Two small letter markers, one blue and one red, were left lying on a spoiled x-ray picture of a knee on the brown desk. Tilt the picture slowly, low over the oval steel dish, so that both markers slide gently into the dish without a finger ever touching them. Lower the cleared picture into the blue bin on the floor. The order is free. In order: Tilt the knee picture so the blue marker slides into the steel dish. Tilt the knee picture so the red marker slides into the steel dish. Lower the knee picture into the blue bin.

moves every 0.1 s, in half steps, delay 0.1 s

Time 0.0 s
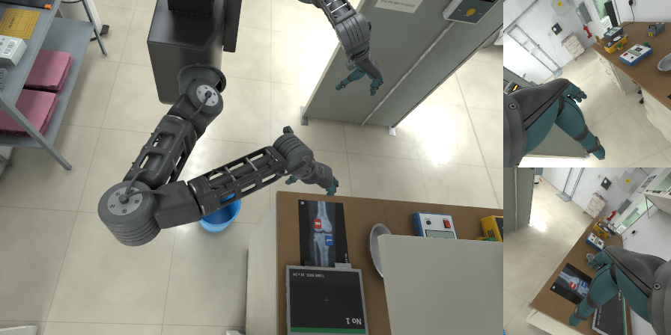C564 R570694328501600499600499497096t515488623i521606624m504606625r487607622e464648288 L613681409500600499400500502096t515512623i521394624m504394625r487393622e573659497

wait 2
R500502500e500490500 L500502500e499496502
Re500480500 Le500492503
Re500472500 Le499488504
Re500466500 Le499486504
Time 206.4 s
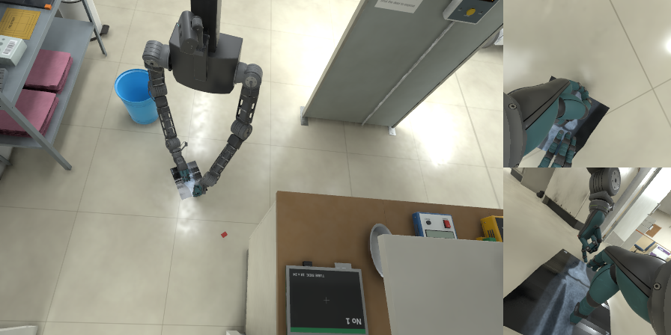C564 R457971446516593467540463416096t515491624i521603625m504602626r488604622e412876543 L468964413412547497453412499000t533422594i530391621m506460564r490463559e539871482

L490502523i498499500
L489502524
L489502524
L489502524i499498499
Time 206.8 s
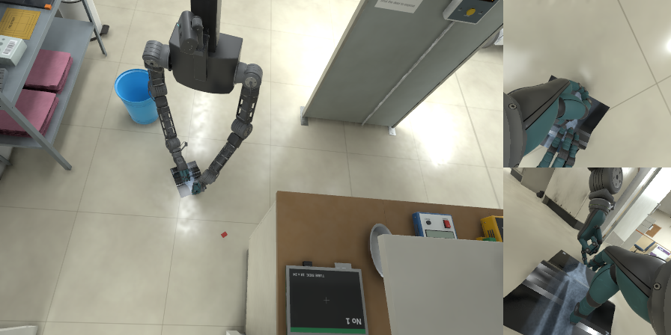C564 R457971446516593467540463416096t515491624i521603625m504602626r488604622e412876543 L466964417412547497453412499000t533422594i529391622m506460564r490463559e540873485

L488502523
L488502523
L488502523i499497499
L489502524
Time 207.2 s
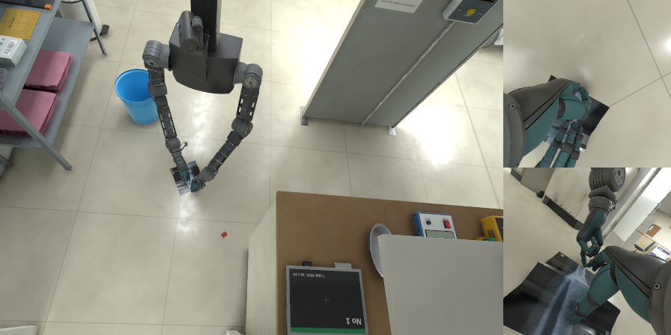C564 R457971446516593467540463416096t515491624i521603625m504602626r488604622e412876543 L464964422412547497453412499000t533422594i529391621m506460564r490463559e540874488

L492502521
L492502517i498497499
R500504503
L498504506
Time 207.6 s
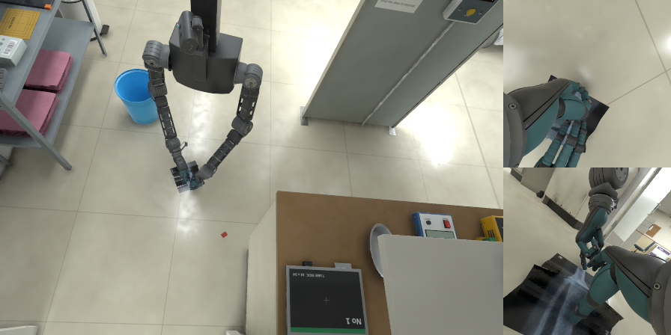C564 R457971446516593467540463416096t515491624i521603625m504602626r488604622e412876543 L463964424412547497453412499000t533422594i529391621m506460564r490463559e540874490

Rt501502501
Li498497499
hold
hold
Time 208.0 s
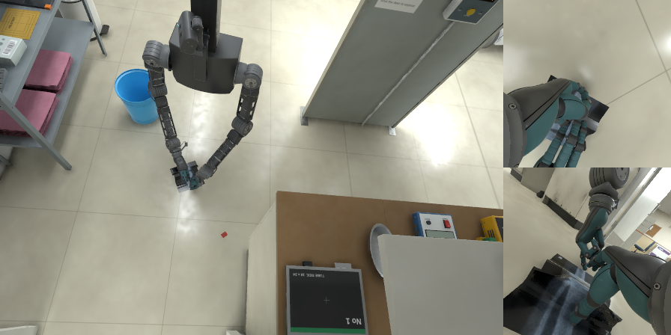C564 R457971446516593467540463416096t515491624i521603625m504602626r488604622e412876543 L463964424412548497452412499000t533422594i529391622m506460564r490463559e540874490

R498504503500500500500 Li498496499
R499506502503500502500
R500508500508500506500 L498502506
R501508498511500506500
R501508498512500504500t500501500 Li499495498
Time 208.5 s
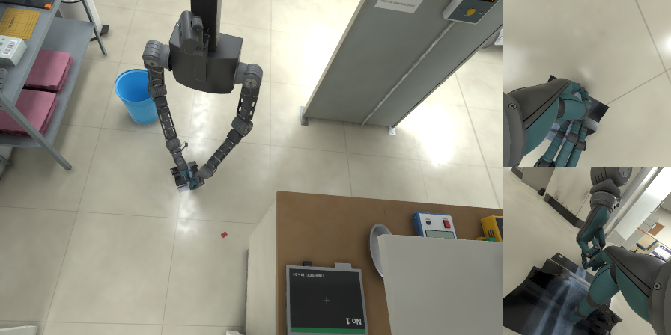C564 R457972446514595471541468415096t516492624i521603625m504602626r488604622e409876541 L463964425412548497452412499000t533422594i529390622m506460564r490463559e540874490

R501508498514500505500
R503508500512500507500
R501508498512500507500
R502506501514500505500 Li498495498
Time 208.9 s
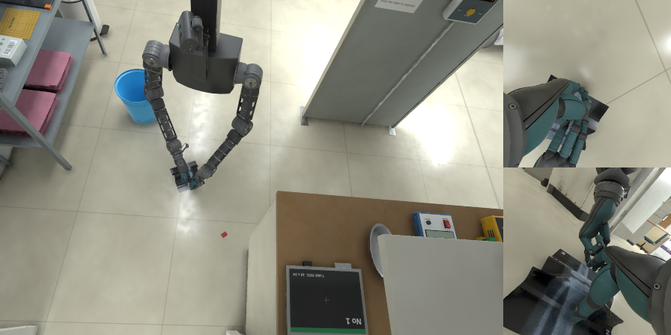C564 R458973445510597480542478412096t515492624i521603625m504602626r488604622e405876535 L462964425412548497452412499000t533422594i529390622m506460564r490463559e540874490

R500506500514500505500
R500506500512500507500t500499500
R502506501512500507500 Li499494497
R502506501512500507500
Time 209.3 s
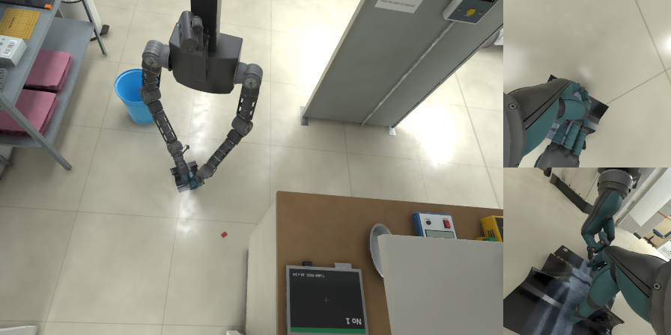C564 R458975445505599489543488411096t515492624i521603625m504602626r488604622e402875529 L462964424412547497453412499000t533422594i529390622m506460564r490463559e540874490

R499506502512500507500e484496465 Li499495497
R499506502509498504500
R499504502508498503500 Li498496498
Li498497499
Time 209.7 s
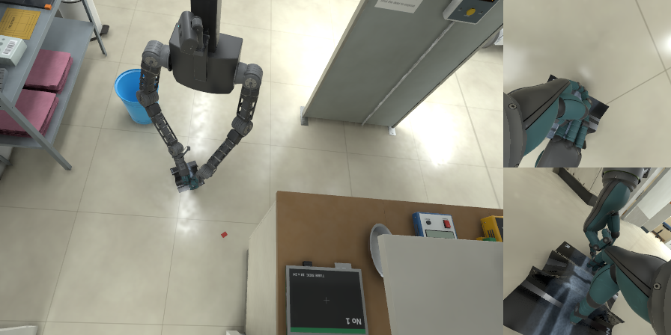C564 R458976444502600496544495410096t515491624i521603625m504602626r488604622e399875524 L462964425412547497453412499000t533422594i529390621m506460564r490463559e540875490

Li498497499
hold
L501504506i498497499
hold
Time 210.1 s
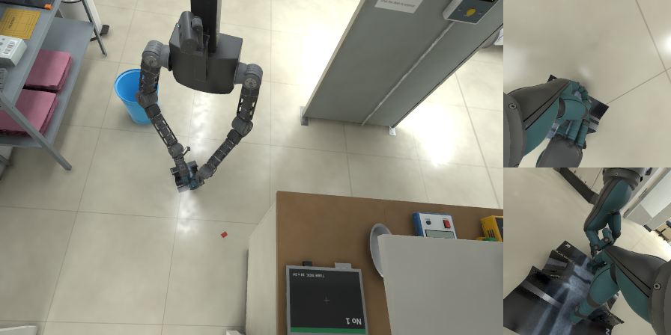C564 R458976445501600498544497410096t515491624i521603625m504602626r488604622e399875523 L462964425412547497453412499000t533422594i529390621m506460564r490463559e540875490

Li498498500
L501504506502500501500
hold
R501502506 Li498496499
R500502507
hold
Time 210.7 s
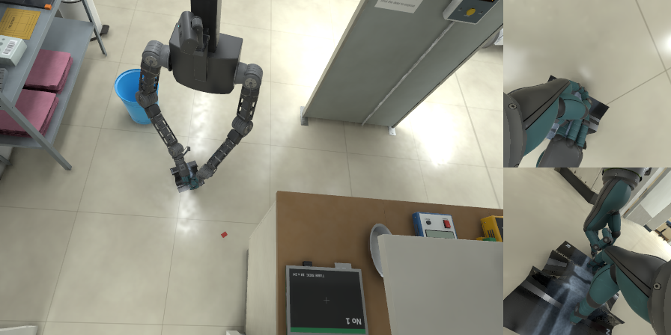C564 R458976445501600498544497410096t515491624i521603625m504602626r488604622e399875523 L463964425412547497453412499000t533422594i529391622m506460564r490463559e540875490

Li499495498
Li499496498
Rt500506500i500496500m500495500r500494500
R499500502t500512500i500490500m500489500r500488500 L498504506
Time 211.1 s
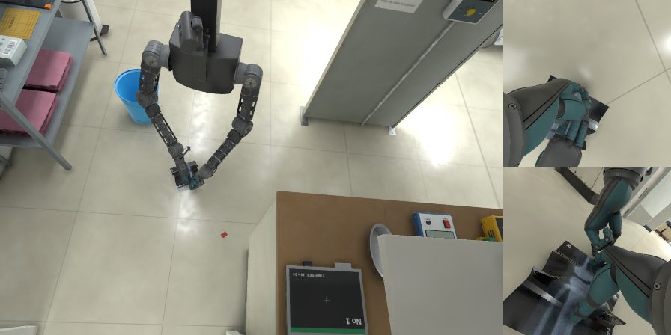C564 R458976445501600498544497410096t515491624i521602625m504602626r488604622e399875523 L463964425412547497453412499000t533422594i529391622m506460564r490463559e540875490

Rt500512500i500489500m500489500r500488500 L496504509
R500500500t500511500i500490500m500488500r500488500 L495502514i498495498
Rt500512500i500489500m500488500r500488500 L492502517
R502500501t500506500i500489500m500490500r500495500 L494504518i498496498
